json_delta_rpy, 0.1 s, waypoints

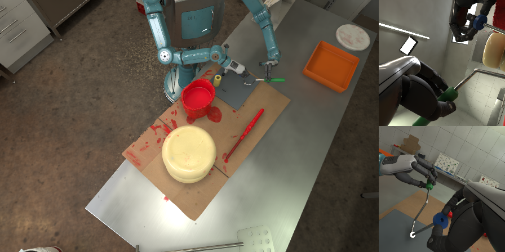R 502 149 124, 11 44 -89, 81 48 34, 12, tips 18 27 107, 17 65 108, 6 44 63. L 582 281 135, 87 -41 -26, -1 52 -85, 16, tips 16 -28 124, 22 -59 125, 5 -60 125. Base. Camera 1071 -425 1160, -33 15 -93, 34 94 4

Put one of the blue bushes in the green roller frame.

{"right": {"position": {"x": 0.1, "y": 1.0, "z": -6.7}, "rotation": {"roll": -0.4, "pitch": -0.3, "yaw": 0.0}, "grip": 0.00, "thumb": {"thumb_x": -0.9, "thumb_y": 4.8, "thumb_z": -1.8}, "index": {"index_x": 1.0, "index_y": -6.6, "index_z": -2.6}, "middle": {"middle_x": 0.0, "middle_y": 0.0, "middle_z": -0.1}}, "left": {"position": {"x": -0.3, "y": -0.4, "z": -0.1}, "rotation": {"roll": 0.1, "pitch": 0.0, "yaw": 0.0}, "grip": 0.02, "thumb": {"thumb_x": 1.2, "thumb_y": -21.1, "thumb_z": -6.9}, "index": {"index_x": -1.4, "index_y": 13.4, "index_z": -5.6}, "middle": {"middle_x": -0.1, "middle_y": 6.5, "middle_z": -3.1}}, "base": {"forward": -0.1, "left": 0.0, "turn_left": 0.0}}
